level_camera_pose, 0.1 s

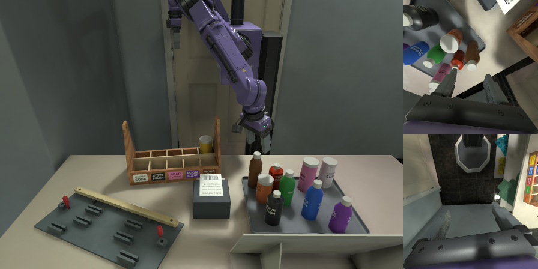R -129 219 1341, 0 100 0, 13 0 -99, 94. L 192 451 737, 24 96 17, -56 -1 83, 62. Base. Camera 640, 0 49 87, 100 1 0
R468555585500600500513500401094 L548613434524596517444499583062 B500500500

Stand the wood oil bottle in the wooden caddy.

L548614434524596517445499583043
